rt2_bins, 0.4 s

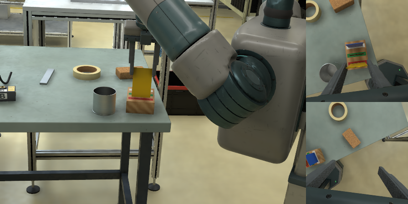R 549 -470 261, 0 0 -100, 0 -100 0, 128. L 460 -164 139, 12 -23 -97, -89 -45 0, 59. Camera -125 1067 634, 37 -84 -40, -90 -43 8

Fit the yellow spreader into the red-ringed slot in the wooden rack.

0 128 128 128 128 128 128 0 129 127 123 128 128 128 158
